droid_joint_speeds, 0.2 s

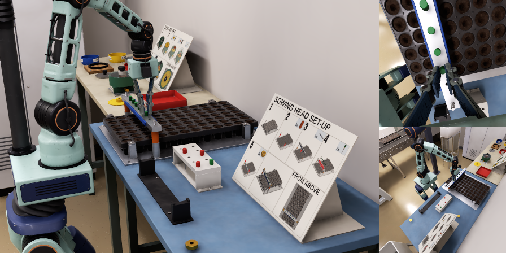R joints -21 9 15 115 -3 56 -54, 361 225 1029, 0 0 -100, 100 1 0, 13. Torso joints 349. Base. Camera -147 -1669 1656, 31 89 -34, 94 -35 -4

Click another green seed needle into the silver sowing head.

[-0.01, 0.05, 0.00, 0.01, -0.02, -0.05, 0.02, 1.00, -0.001, 0.000, 0.000, 0.00]
